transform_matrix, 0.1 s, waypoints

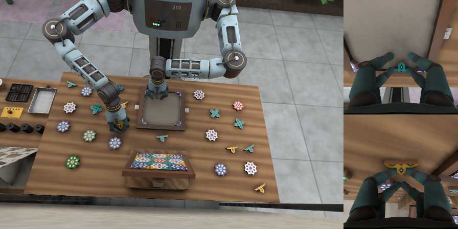R 550 -189 22, 36 11 -93, -30 95 0, 14, tips 19 -14 131, 19 16 131, -19 6 131, -19 -6 131. L 359 -27 42, 0 0 -100, 1 -100 0, 26, tips 19 21 131, 19 -21 131, -19 -21 131, -19 21 131. Base. Camera 862 -6 897, -42 6 -91, -3 100 8
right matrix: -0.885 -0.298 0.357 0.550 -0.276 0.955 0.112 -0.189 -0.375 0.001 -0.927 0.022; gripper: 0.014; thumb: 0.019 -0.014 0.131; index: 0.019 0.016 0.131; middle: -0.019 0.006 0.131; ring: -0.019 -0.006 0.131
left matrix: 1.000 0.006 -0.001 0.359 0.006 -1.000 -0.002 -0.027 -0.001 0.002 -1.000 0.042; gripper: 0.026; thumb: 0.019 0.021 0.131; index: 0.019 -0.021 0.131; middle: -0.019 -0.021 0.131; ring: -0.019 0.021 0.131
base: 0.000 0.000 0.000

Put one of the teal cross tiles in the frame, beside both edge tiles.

right matrix: -0.887 -0.289 0.359 0.545 -0.269 0.957 0.107 -0.184 -0.375 -0.002 -0.927 0.047; gripper: 0.000; thumb: 0.019 -0.008 0.129; index: 0.019 0.008 0.128; middle: -0.019 -0.001 0.128; ring: -0.019 0.001 0.128
left matrix: 0.967 0.255 0.001 0.377 0.255 -0.967 -0.004 0.053 0.000 0.004 -1.000 0.062; gripper: 0.028; thumb: 0.019 0.022 0.131; index: 0.019 -0.022 0.131; middle: -0.019 -0.022 0.131; ring: -0.019 0.022 0.131
base: 0.000 -0.001 0.000
